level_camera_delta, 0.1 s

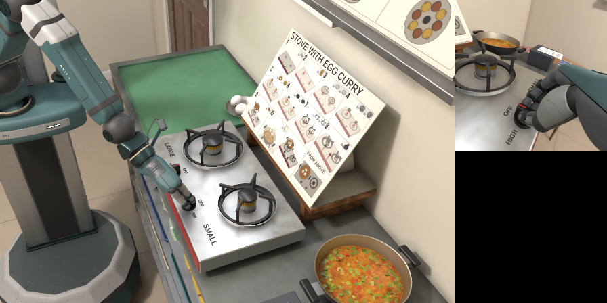R -95 793 790, 47 88 11, 45 -13 -89, 7, tips 15 36 124, 21 59 125, 4 57 125. Base. Camera 887, 0 63 77, 100 0 0

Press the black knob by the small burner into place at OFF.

R499511501501500501493t501517494i499489496m500493498 B500500500
